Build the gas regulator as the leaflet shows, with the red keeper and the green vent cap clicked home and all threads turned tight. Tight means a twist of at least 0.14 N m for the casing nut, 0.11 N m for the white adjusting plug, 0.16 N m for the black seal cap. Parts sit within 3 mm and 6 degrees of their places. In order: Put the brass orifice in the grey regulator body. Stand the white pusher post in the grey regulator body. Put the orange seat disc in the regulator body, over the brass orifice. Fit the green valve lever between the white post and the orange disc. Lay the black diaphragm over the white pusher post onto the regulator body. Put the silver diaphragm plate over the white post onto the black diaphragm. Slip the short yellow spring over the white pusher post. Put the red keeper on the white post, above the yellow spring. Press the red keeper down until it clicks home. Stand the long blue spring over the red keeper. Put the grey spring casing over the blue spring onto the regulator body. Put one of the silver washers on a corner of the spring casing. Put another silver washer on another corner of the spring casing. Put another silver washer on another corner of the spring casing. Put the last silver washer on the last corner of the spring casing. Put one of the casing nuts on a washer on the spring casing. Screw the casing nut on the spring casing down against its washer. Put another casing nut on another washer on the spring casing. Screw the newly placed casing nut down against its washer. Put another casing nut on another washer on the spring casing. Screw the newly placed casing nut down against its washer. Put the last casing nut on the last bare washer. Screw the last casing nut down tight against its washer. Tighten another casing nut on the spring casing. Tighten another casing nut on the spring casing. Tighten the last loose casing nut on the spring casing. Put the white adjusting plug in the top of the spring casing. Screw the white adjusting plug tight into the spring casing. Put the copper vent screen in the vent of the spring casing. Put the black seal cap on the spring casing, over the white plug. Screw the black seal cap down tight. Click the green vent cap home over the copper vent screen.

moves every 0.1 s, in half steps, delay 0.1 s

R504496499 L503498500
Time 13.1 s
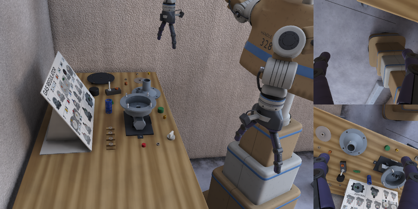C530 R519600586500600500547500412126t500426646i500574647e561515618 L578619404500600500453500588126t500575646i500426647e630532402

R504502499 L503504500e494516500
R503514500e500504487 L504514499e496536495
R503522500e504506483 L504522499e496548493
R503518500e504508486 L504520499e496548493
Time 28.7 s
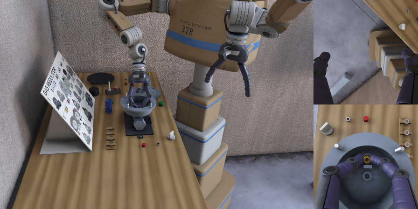C530 R492651513509584446401500483008t500489646i500515646e450565585 L566597462500600500421500562126t500575646i500426647e617517480

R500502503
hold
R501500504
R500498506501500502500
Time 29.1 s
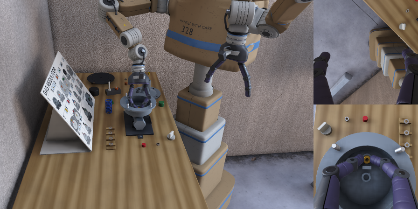C530 R492652513509583445401499483008t500489646i500515646e450566585 L566597462500600500421500562126t500575646i500426647e617517480

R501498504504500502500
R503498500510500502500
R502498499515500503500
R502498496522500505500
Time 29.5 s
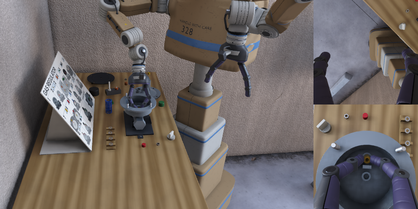C530 R492652513508586450401499483008t500490646i500515646e451565583 L566597462500600500421500562126t500575646i500426647e617517480

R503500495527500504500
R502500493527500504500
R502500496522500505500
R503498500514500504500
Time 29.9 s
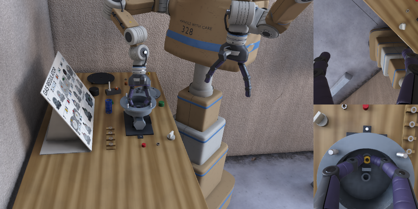C530 R492653512505594467402499483009t500490646i500515646e458561575 L566597462500600500421500562126t500575646i500426647e617517480

R501496502
Rt500505498
hold
Rt500504498i500492497
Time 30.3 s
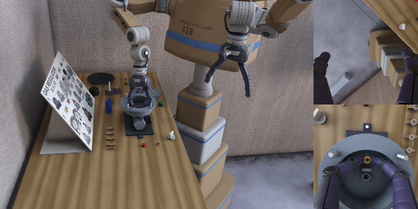C530 R492653512504596471402499483009t500490646i500515646e461560571 L566597462500600500421500562126t500575646i500426647e617517480

Rt500501499i500497499
Rt500499500i500501500
Rt500497500i500503500
Rt500498500
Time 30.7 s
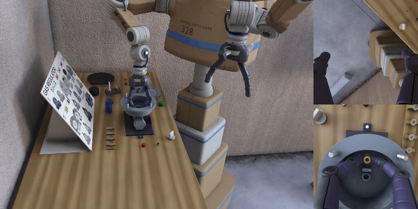C530 R492653512504596471402499483011t500488646i500516646e461560571 L566597462500600500421500562126t500575646i500426647e617517480

hold
R500496503t500496500i500499500
R501482504
R503466503
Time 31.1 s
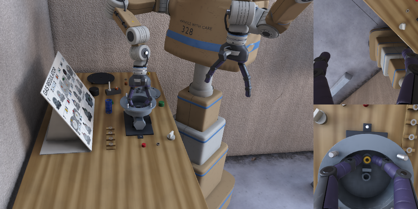C530 R492652512504596471402499483016t500485646i500518646e461560571 L566597462500600500421500562126t500575646i500426647e617517480

R504460502
R504462505500498500500
R503476503
hold
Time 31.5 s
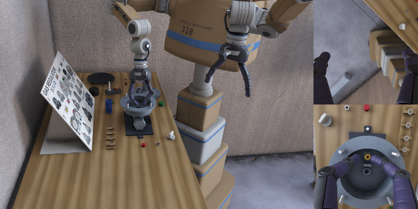C530 R493645512504595470402499482017t500483646i500517646e461555572 L566597462500600500421500562126t500575646i500426647e617517480

hold
hold
R501478507500504500500t500493500i500506500
R499460517500512500500
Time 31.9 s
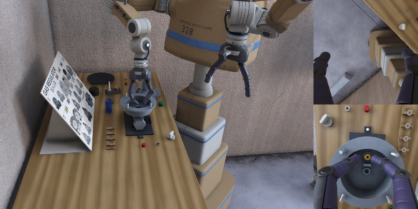C530 R493644512504596471402499482017t500483646i500517646e461555572 L566597462500600500421500562126t500575646i500426647e617517480

R484464537503538500500
R470478557507564499500
R463488568509578498500
R459496572509586498500e493486511
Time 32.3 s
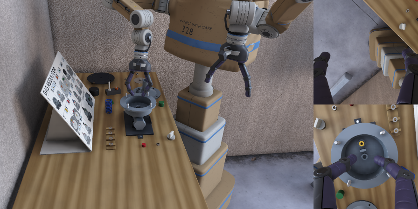C530 R488638520495596474401500516029t500476646i500522646e459550575 L566597462500600500421500562126t500575646i500426647e617517480

R457498573509588498500e496472511
R457498573507588496500e496466514
R457498573508588494500e490472522
R457498573506588492500e485476529
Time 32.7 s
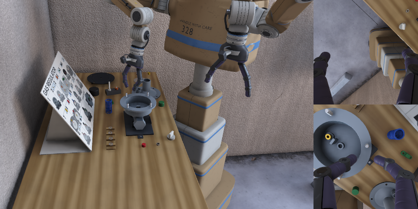C530 R479638536485598486431500573030t500476646i500523646e457545578 L566597462500600500421500562126t500575646i500426647e617517480

R459498572505586493500e477486535
R457496573504588492500e471500543
R456496574502588490500e463506558
R456498572501586492500e466496562
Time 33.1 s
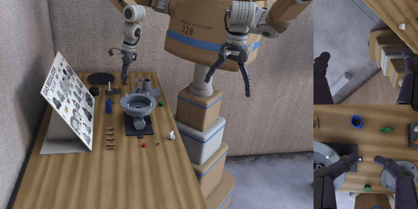C530 R469638552486599499490500599030t500476646i500523646e451542587 L566597462500600500421500562126t500575646i500426647e617517480

R456498572499586493500e472494566
R457496573499586493500e469498578
R459498572496584493500
R457498573495586494500
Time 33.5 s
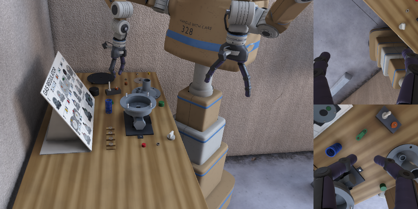C530 R460638567494600504551500586030t500476646i500523646e444541603 L566597462500600500421500562126t500575646i500426647e617517480

R456498574495588494500
R457504573495584497500
R465530564496572498500
R471558553496562498500
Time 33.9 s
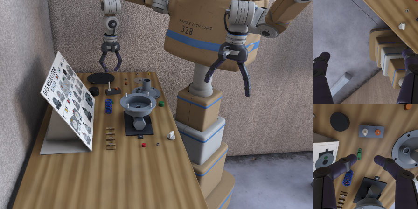C530 R450639583500600502592500538030t500476646i500523646e440546626 L566597462500600500421500562126t500575646i500426647e617517480

R485562529497536500500
R496550511
R501524502
R503504500
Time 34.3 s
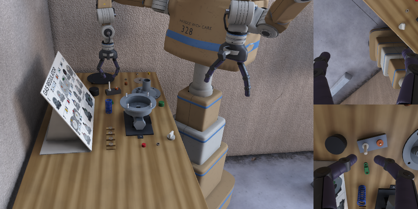C530 R447651588501600500599499517030t500476646i500523646e439554634 L566597462500600500421500562126t500575646i500426647e617517480

hold
hold
hold
R503498500
R503506500t500504500i500496500
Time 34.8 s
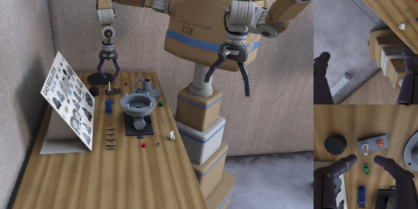C530 R447652588500600500599500517030t500476646i500523646e439555634 L566597462500600500421500562126t500575646i500426647e617517480

R502522499500502500500
R502534499t500504500i500496500e497528490
R503538500t500504500i500496500
R503530500t500504500i500496500
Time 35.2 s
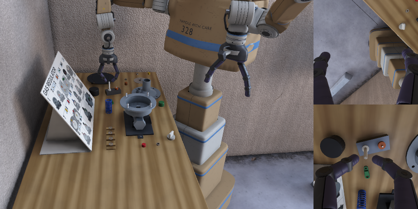C530 R447656588501600500599499516022t500480646i500519646e439558632 L566597462500600500421500562126t500575646i500426647e617517480

R503512500500500503500t500504500i500496500
Rt500504500i500496500
Rt500504500i500496500
Rt500504500i500496500
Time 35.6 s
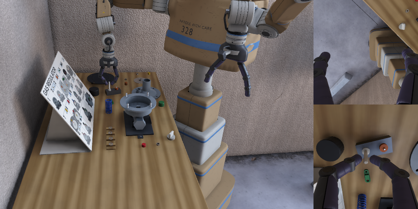C530 R447661588500600500599500516012t500486646i500514646e438561631 L566597462500600500421500562126t500575646i500426647e617517480

Rt500504500i500496500
Rt500504500i500496500
Rt500499500i500499500
Rt500504498i500493497
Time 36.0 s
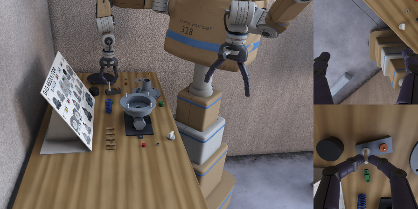C530 R447661588500600500599500516005t500489646i500511647e438561631 L566597462500600500421500562126t500575646i500426647e617517480

Rt500509496i500486494
Rt500513494i500482491
R502496499
R503496497i500482492
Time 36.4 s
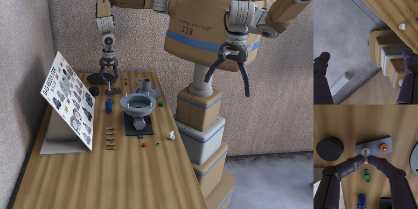C530 R447661588500600500599500516002t500490645i500509646e438561631 L566597462500600500421500562126t500575646i500426647e617517480

hold
hold
hold
R501478502
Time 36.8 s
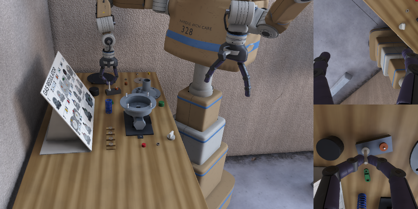C530 R447661587500600500599500516002t500490645i500509646e438560631 L566597462500600500421500562126t500575646i500426647e617517480

R503452497
R510424487500496500500
R521406469500492500500
R539416438500486500500
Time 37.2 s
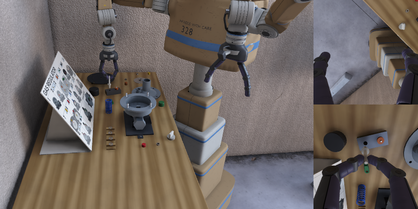C530 R448649585500600500598500518002t500490645i500509646e439557632 L566597462500600500421500562126t500575646i500426647e617517480

R558438411502480499500e509448393
R570454397502476499500e522444368
R571462395500476500500e533452375
R571464395500476500500
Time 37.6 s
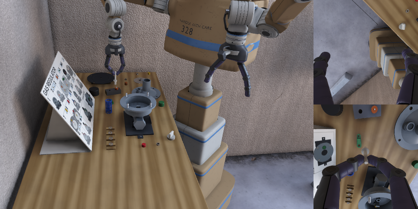C530 R460637566500600501595500533002t500490645i500509646e441545613 L566597462500600500421500562126t500575646i500426647e617517480

R572464397500476500500
R572464397499476498500
R570466397499476498500
R570466397499476498500
